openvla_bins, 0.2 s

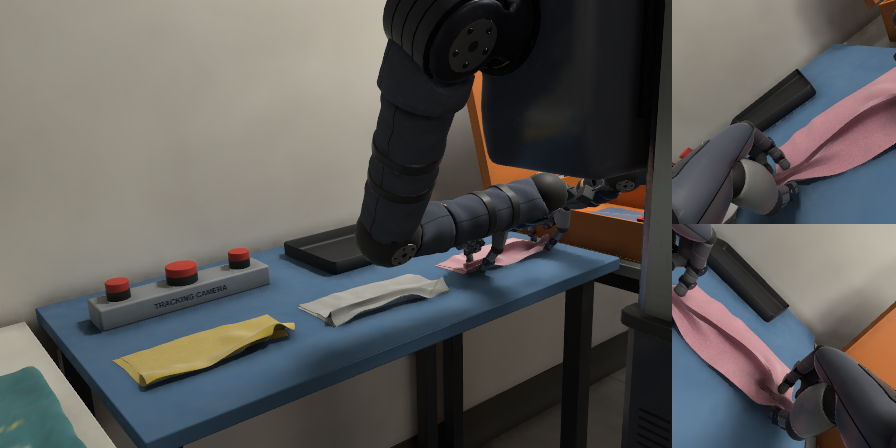R 421 34 1381, -12 86 49, -71 -42 57, 7, tips 15 31 124, 16 63 126, 6 43 71, -10 40 64, -21 39 56. L 266 71 1276, -11 87 48, 62 44 -65, 7, tips 15 -31 124, 15 -63 125, 7 -44 72, -10 -41 63, -21 -40 56. Base. Camera 441, -6 -96 -26

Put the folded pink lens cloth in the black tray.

128 128 128 128 128 128 23 128 128 128 128 127 128 128 128 129 128 128 129 128 128 130 128 128 128 128 128 128 23 128 127 128 128 128 128 128 128 129 128 128 130 128 128 129 128 128 128
